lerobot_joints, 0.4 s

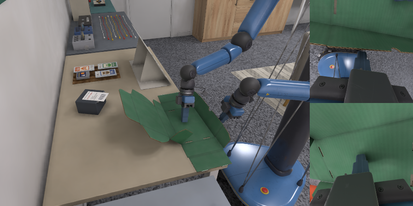R joints -15 23 58 17 -69 12, 579 -18 816, 14 33 -94, -1 -94 -33, 0. L joints -20 -7 99 10 -75 21, 424 50 832, 24 -26 -94, -1 -96 26, 0. Torso joints 762. Base. Camera 902 725 1492, -19 -79 -58, -97 25 -1
{"right_j1.pos": -14.9, "right_j2.pos": 23.5, "right_j3.pos": 57.8, "right_j4.pos": 17.4, "right_j5.pos": -69.2, "right_j6.pos": 12.1, "right_grip.pos": 0, "left_j1.pos": -20.2, "left_j2.pos": -6.8, "left_j3.pos": 99.5, "left_j4.pos": 9.6, "left_j5.pos": -74.5, "left_j6.pos": 20.6, "left_grip.pos": 0, "t1.pos": 762.4, "forward.pos": 0.0, "left.pos": 0.0, "turn_left.pos": 0.0}

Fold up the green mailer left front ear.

{"right_j1.pos": -15.4, "right_j2.pos": 22.0, "right_j3.pos": 58.2, "right_j4.pos": 16.9, "right_j5.pos": -68.2, "right_j6.pos": 12.4, "right_grip.pos": 0, "left_j1.pos": -14.1, "left_j2.pos": -8.2, "left_j3.pos": 101.0, "left_j4.pos": 11.2, "left_j5.pos": -76.3, "left_j6.pos": 15.1, "left_grip.pos": 0, "t1.pos": 761.6, "forward.pos": -0.1, "left.pos": -0.1, "turn_left.pos": 0.0}
